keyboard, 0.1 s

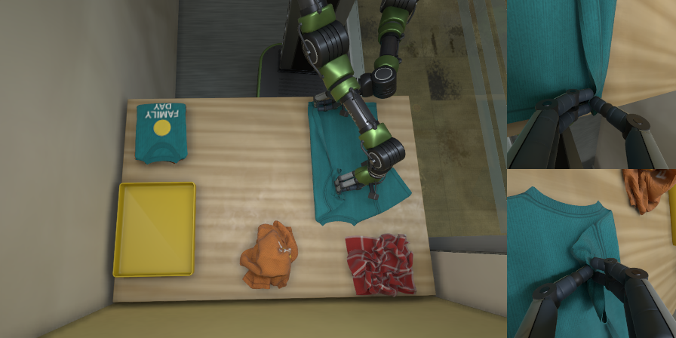R 305 1058 175, -56 79 -25, -82 -56 6, 0, tips 0 -6 142, 12 7 144, -12 7 145. L 244 1062 476, -47 88 -1, -88 -47 -1, 0, tips 0 6 142, 12 -6 144, -12 -6 144. Base. Camera 1093, 1 97 22, 100 -1 0

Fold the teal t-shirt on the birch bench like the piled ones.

R> z13 thumb 0 -1 0 middle 0 1 0 L> z2 thumb 0 6 3 index 0 -5 2 middle 0 -5 2
